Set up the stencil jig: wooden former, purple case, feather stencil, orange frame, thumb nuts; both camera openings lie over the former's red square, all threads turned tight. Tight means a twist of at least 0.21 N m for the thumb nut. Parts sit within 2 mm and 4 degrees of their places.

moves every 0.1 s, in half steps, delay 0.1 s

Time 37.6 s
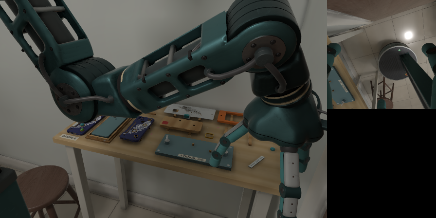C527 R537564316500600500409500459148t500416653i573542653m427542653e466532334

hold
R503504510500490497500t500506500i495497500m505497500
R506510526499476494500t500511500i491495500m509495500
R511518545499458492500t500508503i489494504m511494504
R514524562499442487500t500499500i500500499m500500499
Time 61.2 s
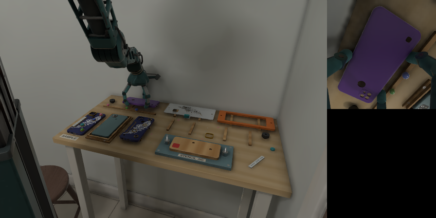C527 R467612490499600496467496406099t500436652i547527652m453527653e457531414

R510452475507520498500
R518442459512538494500
R530444442518554493500
R538450438519564494500
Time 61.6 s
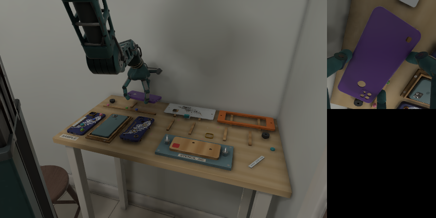C527 R470601485501600503451503413099t500436652i547527652m453527653e456537404

R544460440521570498500
R549468449523574499500
R555476458523576502500
R558482465521578505500
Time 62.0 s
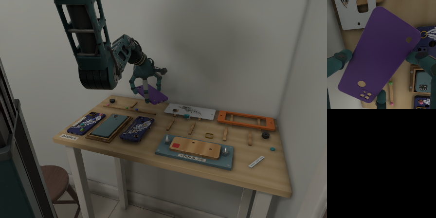C527 R478594475505599515419513443099t500436652i547527652m453527653e455543390

R561486470520578510500
R563490479520578510500
R565494486521578513500
R566496491519578514500
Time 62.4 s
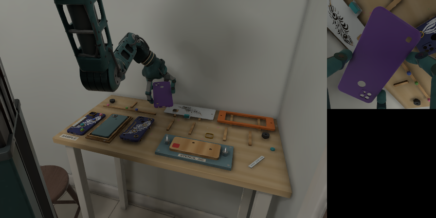C527 R492590469512596527401511503099t500436652i547527652m453527653e456543388

R566498494519580519500
R564500497519578519500
R563502499517578520500
R562504500517580520500
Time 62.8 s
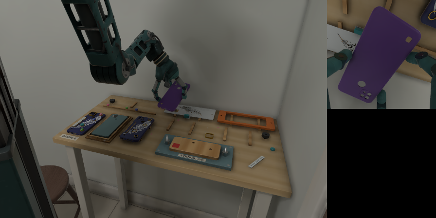C527 R504590468515594532414497550099t500436652i547527652m453527653e461541395

R562504500518580523500
R557504500518580523500
R556502498518580523500
R552502496518582523500
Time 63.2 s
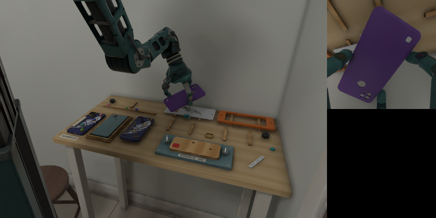C527 R518591468520592534463475589099t500436652i547527652m453527653e470535404

R552504493517582525500
R547504490518582526500
R542502486518584526500
R540502482520584524500
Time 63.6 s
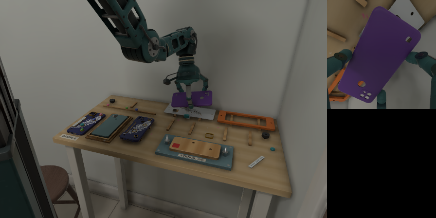C527 R527592467523592533515463592099t500436652i547527652m453527653e481529408

R537500477520584524500
R530500472518584526500
R524500468520584527500
R518500461518584526500
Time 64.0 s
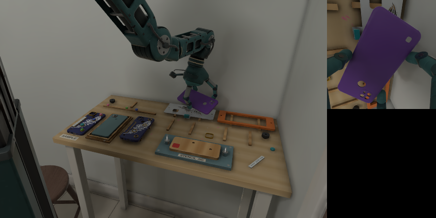C527 R535592462526592530575462554099t500436652i547527652m453527653e488527406

R513500455518584526500
R505500452517584525500
R500500446517582525500
R494500441514580525500
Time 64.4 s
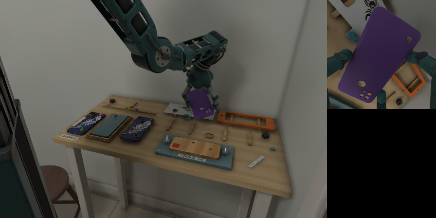C527 R537592452526593526597474497099t500436652i547527652m453527653e489532396

R490500436512578524500
R484502434512576524500
R481504431510574524500
R477506429508574523500
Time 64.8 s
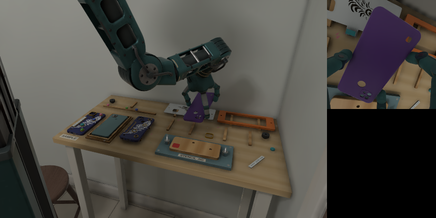C527 R535592439522595521583493444099t500436652i547527652m453527653e482539384

R475508425506572522500
R472510423503572522500
R471512424503570522500
R469516423502570521500
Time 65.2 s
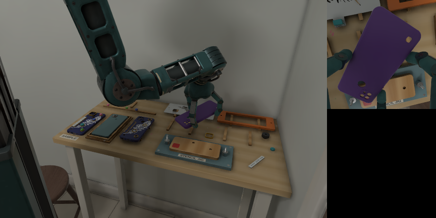C527 R530594424515598515544507411099t500436652i547527652m453527653e470544373

R471520422499568522500
R472524423497568520500
R474530427496568519500
R477536433495562516500
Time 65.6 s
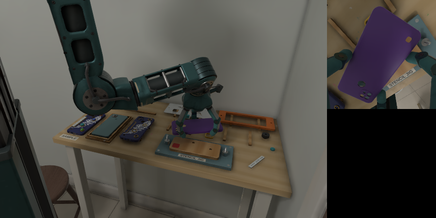C527 R524598408506599510496510401099t500436652i547527652m453527653e458546366

R485540452495544511500
R492542474496524505500
R497530490497510500500
R500512497
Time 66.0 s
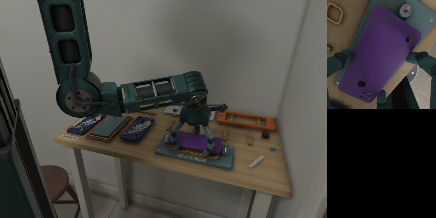C527 R521606399501600506468506405099t500436652i547527652m453527653e450547364

R502500501500500500500
hold
R500500500
R502504501
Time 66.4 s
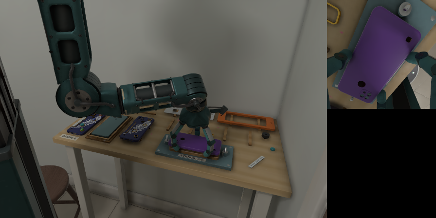C527 R521607399501600506467506406099t500436652i547527652m453527653e450547364

R504510501
R503512502
R500510500
R498508499
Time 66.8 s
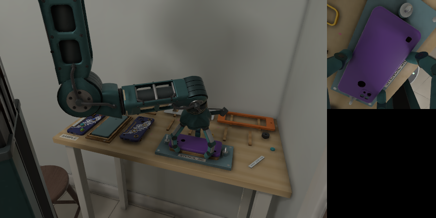C527 R521609399502600506468506406099t500436652i547527652m453527653e451547364

R498506499
R500506500498500499500
R500506500
R500506500
